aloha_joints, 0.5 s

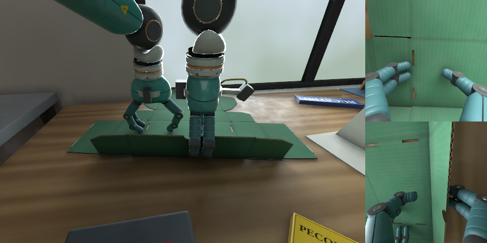R joints 113 37 -119 95 101 -48 -96, 477 -81 36, 8 -1 -100, -98 18 -8, 39, tips 0 -24 130, 12 32 130, -12 32 130. L joints 104 20 -111 58 -73 55 -45, 581 13 13, 14 -1 -99, -18 -98 -2, 59, tips 0 39 137, 12 -38 138, -12 -38 139. Torso joints 470. Base. Head -7 29. Camera 196 -11 246, 87 -11 -49, -13 -99 0
[1.808, 0.354, -1.930, 1.012, -1.280, 0.966, -0.778, 0.47, 0.000, 0.039, 0.137, 0.012, -0.038, 0.138, -0.012, -0.038, 0.139, 1.978, 0.652, -2.073, 1.662, 1.754, -0.841, -1.676, 0.31, 0.000, -0.024, 0.130, 0.012, 0.032, 0.130, -0.012, 0.032, 0.130, 0.470, 0.000, 0.000, 0.000, -0.125, 0.513]

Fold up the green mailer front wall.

[1.834, 0.526, -1.880, 1.134, -1.246, 0.944, -0.805, 0.48, 0.000, 0.040, 0.139, 0.012, -0.038, 0.138, -0.012, -0.038, 0.139, 1.963, 0.606, -2.048, 1.637, 1.773, -0.859, -1.663, 0.30, 0.000, -0.026, 0.129, 0.012, 0.030, 0.130, -0.012, 0.030, 0.130, 0.470, 0.000, 0.000, 0.000, -0.126, 0.512]
